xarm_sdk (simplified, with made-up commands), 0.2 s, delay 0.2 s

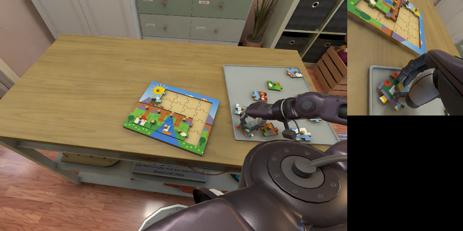R 218 -429 32, 0 0 -100, 97 26 0, 18, tips 13 23 104, 20 53 106, 5 54 105, -8 34 55, -18 33 50. Base. Head -34 55. Camera 108 -44 531, 47 -32 -82, -57 -82 0
arm.set_servo_cartesian([218.0, -429.1, 31.9, 179.9, -0.2, 105.0])
arm.set_gripper_position(190)
arm.move_thumb(12.6, 22.7, 104.2)
arm.move_index(20.4, 52.8, 105.7)
arm.move_middle(5.2, 53.8, 105.4)
arm.move_ring(-8.5, 34.0, 55.0)
arm.move_little(-18.1, 32.9, 49.9)
base.move(0.0, 0.0, 0.0)
head.move(-34.5, 54.9)

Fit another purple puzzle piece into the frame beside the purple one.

arm.set_servo_cartesian([218.0, -429.3, 25.0, 179.9, -0.1, 104.9])
arm.set_gripper_position(68)
arm.move_thumb(12.6, 28.6, 104.8)
arm.move_index(20.4, 47.3, 105.7)
arm.move_middle(5.2, 47.6, 105.4)
arm.move_ring(-8.8, 34.2, 54.9)
arm.move_little(-17.5, 32.8, 49.6)
base.move(-0.1, -0.1, 0.0)
